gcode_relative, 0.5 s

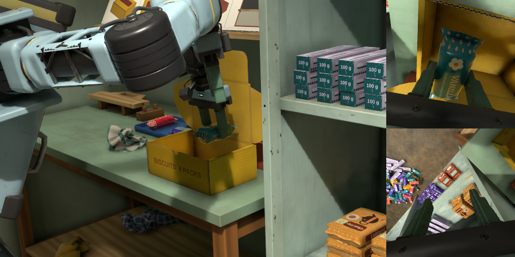R 415 -321 284, 16 -7 -98, 30 95 -2, 60. L 513 -79 132, 17 4 -99, -31 95 -1, 44. Base. Camera -43 -1343 521, 35 90 -26, 92 -38 -6

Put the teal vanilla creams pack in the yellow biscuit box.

T2 G91 G1 X-0.1 Y0.0 Z-80.4 A0.0 B0.0 C0.0 S39.4
